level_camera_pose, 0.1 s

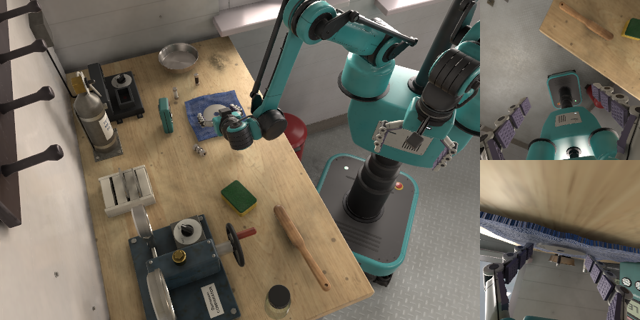R -85 1014 922, -31 50 81, -93 0 -36, 102. L 373 736 528, 0 100 0, -91 0 41, 116. Camera 1032, 0 81 58, 100 0 0
R479754480469550581407500464102 L593684382500600500409500541116

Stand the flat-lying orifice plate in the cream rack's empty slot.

R479755481
